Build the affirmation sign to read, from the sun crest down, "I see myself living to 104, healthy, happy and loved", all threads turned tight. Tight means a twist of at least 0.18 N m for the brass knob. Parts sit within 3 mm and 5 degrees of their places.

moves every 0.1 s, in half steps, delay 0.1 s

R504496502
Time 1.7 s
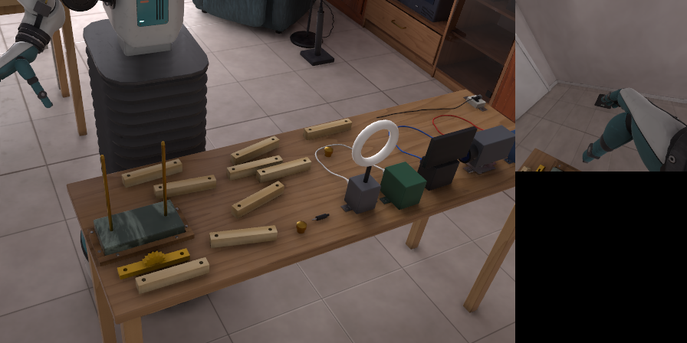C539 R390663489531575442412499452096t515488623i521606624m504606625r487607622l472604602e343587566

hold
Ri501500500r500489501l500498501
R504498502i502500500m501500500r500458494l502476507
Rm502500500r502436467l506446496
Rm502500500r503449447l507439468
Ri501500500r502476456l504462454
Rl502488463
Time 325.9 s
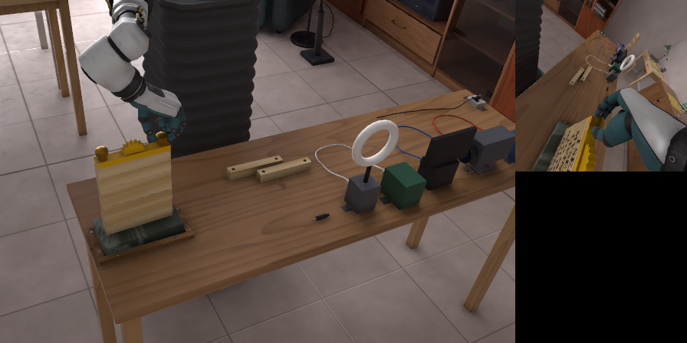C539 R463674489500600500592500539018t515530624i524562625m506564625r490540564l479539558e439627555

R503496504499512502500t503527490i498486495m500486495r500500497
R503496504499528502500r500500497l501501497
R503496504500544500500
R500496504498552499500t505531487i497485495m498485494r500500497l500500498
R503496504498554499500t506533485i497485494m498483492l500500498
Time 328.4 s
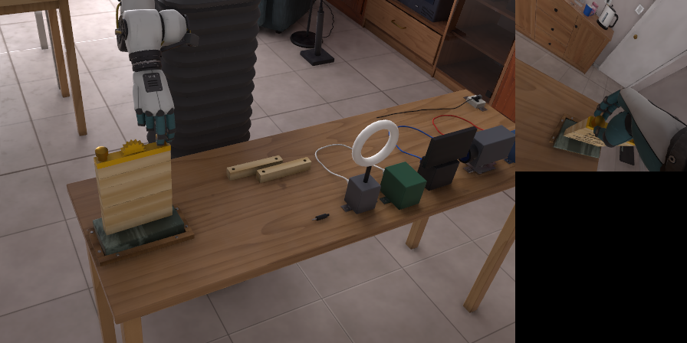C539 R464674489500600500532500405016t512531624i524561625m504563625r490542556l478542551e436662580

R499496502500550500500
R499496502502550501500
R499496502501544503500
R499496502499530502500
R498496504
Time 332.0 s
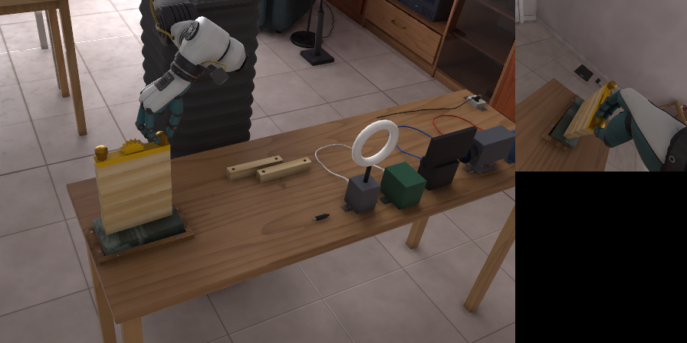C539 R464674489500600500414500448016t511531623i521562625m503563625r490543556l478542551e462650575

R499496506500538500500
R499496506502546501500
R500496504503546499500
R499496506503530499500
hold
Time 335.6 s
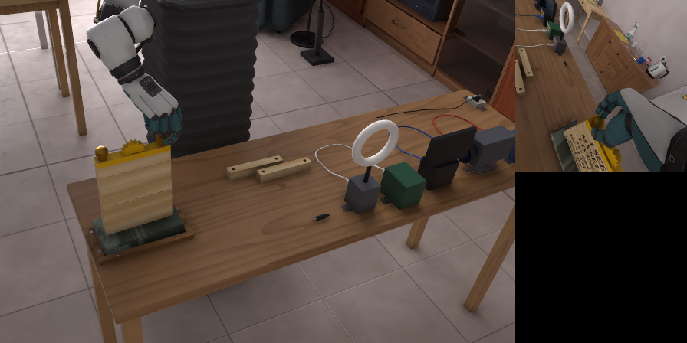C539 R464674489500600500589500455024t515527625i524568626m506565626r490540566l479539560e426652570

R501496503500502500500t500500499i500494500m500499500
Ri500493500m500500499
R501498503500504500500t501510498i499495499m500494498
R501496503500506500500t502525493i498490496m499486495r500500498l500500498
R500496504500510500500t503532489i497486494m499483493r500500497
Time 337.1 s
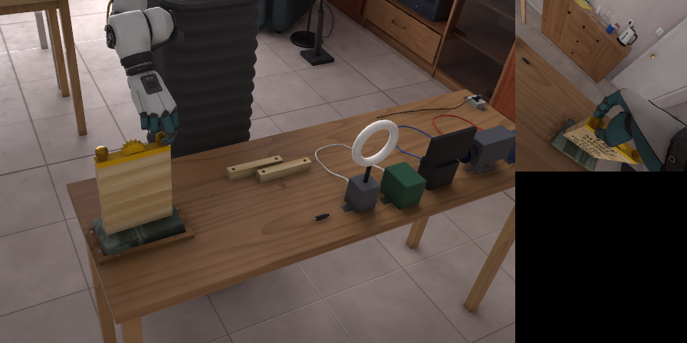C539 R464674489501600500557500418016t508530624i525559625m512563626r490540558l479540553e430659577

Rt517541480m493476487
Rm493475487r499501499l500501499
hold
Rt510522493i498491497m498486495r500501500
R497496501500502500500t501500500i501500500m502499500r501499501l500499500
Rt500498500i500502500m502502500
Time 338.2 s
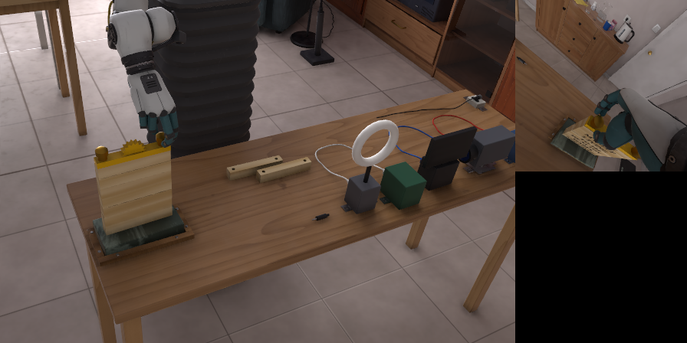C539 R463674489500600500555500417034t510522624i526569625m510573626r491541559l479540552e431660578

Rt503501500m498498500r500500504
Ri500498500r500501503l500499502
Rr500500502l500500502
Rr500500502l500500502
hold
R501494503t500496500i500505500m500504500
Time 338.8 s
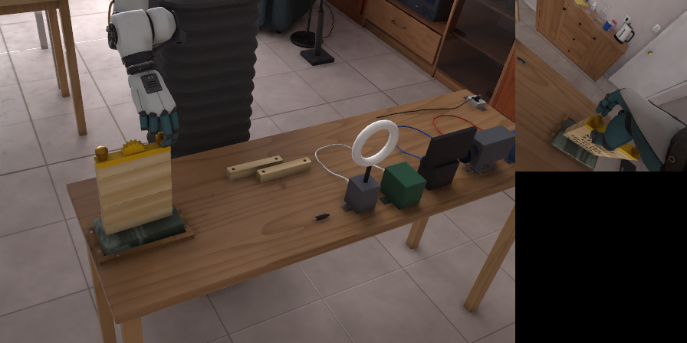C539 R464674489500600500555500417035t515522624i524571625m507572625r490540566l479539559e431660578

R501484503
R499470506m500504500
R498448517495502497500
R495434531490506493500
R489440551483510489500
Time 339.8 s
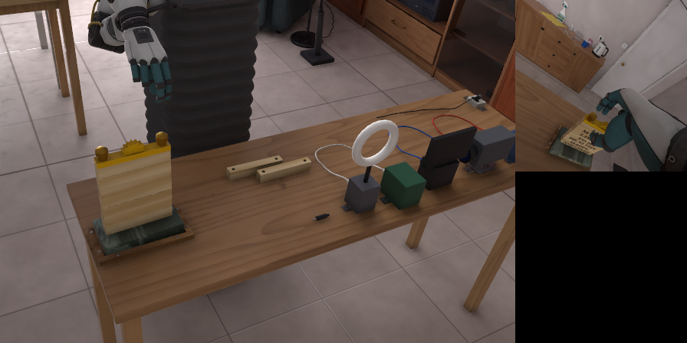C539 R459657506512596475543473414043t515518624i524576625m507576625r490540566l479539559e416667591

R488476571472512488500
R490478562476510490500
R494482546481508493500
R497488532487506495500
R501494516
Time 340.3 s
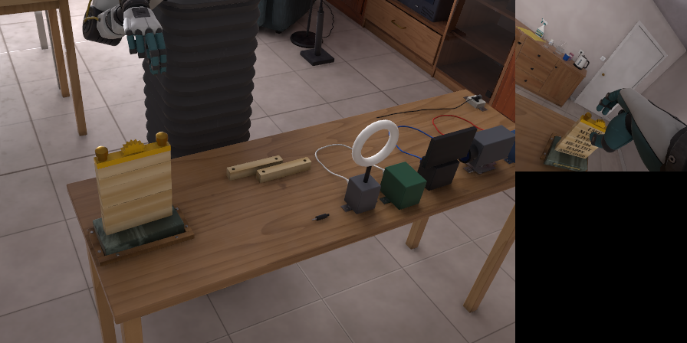C539 R456652520518587455531451418043t515518624i524576625m507576625r490540566l479539559e406673611

R502498505
hold
hold
hold
hold
R507498499
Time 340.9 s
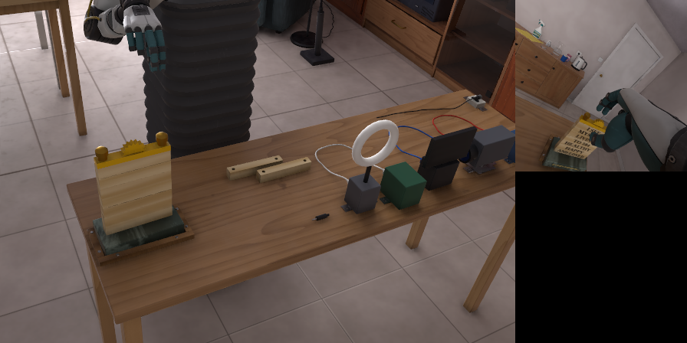C539 R456651521517587453530450419043t515518624i524576625m507576625r490540566l479539559e406674614

hold
R505498498
hold
hold
hold
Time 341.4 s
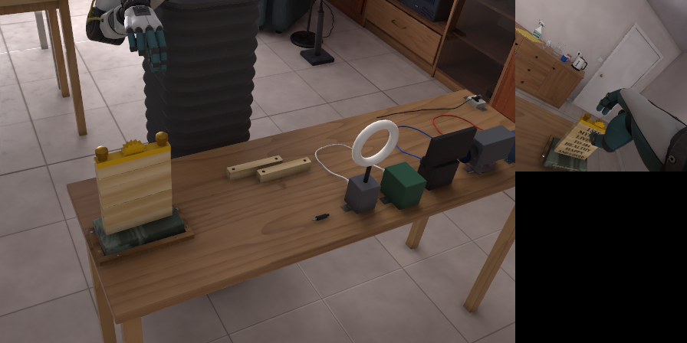C539 R457652521517587453530450419043t515518624i524576625m507576625r490540566l479539559e408674614

hold
hold
hold
hold
hold
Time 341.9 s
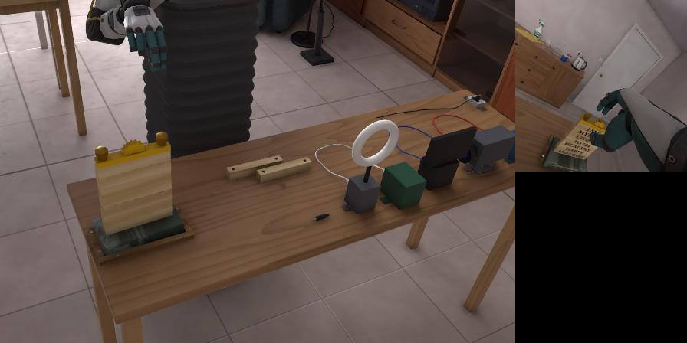C539 R457652521517587453530450419043t515518624i524576625m507576625r490540566l479539559e408674614

hold
hold
hold
hold
hold
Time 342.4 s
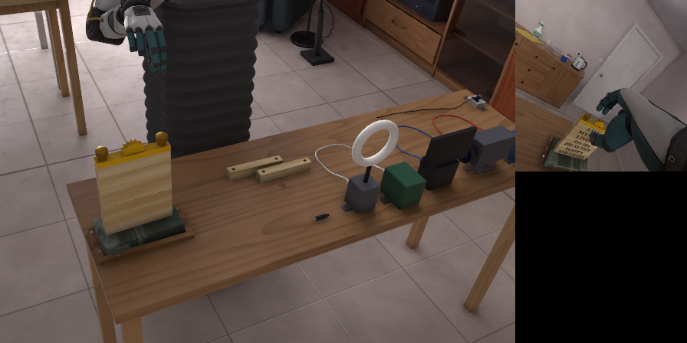C539 R457652521517587453530450419043t515518624i524576625m507576625r490540566l479539559e408674614

done
